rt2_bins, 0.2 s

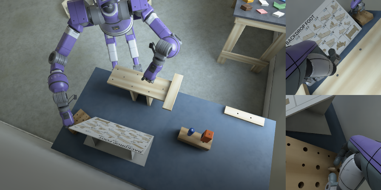R 675 -385 40, 5 -25 -97, 98 21 0, 9, tips 17 30 107, 18 64 108, 6 43 74, -10 40 66. L 568 169 252, 0 1 -100, -66 75 1, 0, tips 41 -82 87, 21 -43 64, 5 -40 64, -10 -37 59. Base. Camera 1086 115 1194, -42 0 -91, 16 98 -8

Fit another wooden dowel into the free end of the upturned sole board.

0 128 128 125 128 128 128 230 128 128 128 128 128 128 128 128 128 128 128 128 128 128 128 128 128 128 255 128 128 128 128 128 128 128 128 128 128 128 128 128 128 128
